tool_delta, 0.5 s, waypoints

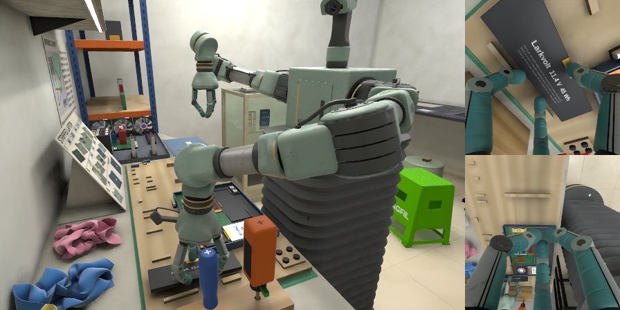R -98 191 999, 0 100 0, 99 0 -11, 5, tips 0 -10 147, 9 5 147, -10 6 147. L -77 428 471, -5 100 -3, -38 0 93, 55, tips 0 44 146, 25 -19 145, -25 -19 145. Base. Camera 467, 0 33 94, 100 0 0

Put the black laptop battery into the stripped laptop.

R501501500500500500501t500500500i499500499m500501501 L500500492501501501485t500487498i494509497m507508497 B500501500
